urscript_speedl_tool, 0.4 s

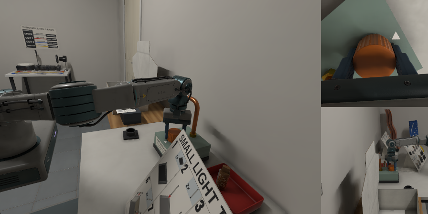R 85 358 557, 0 100 -1, -100 0 7, 57. Camera 462, 3 38 93, 100 -7 0

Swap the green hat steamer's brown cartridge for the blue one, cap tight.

speedl(in_tool([0.000, 0.000, 0.002, 0.00, 0.00, 1.88]), a=5)
rq_move(146)
